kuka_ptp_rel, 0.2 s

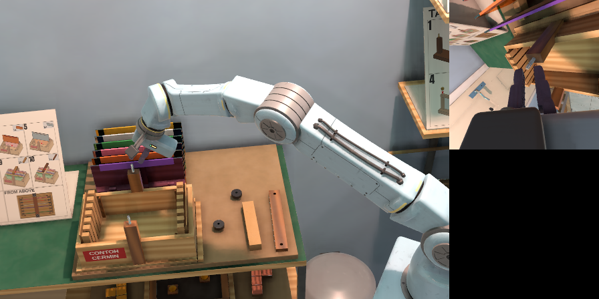R joints -1 57 -11 55 21 52 34, 823 7 217, 46 23 -86, -81 -29 -51, 13. Torso joints 588. Base. Camera 40 873 1218, 39 -64 -66, -88 -46 -7

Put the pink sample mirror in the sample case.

PTP_REL {A1 0.63, A2 1.55, A3 -4.02, A4 -2.42, A5 3.86, A6 2.90, A7 15.14}
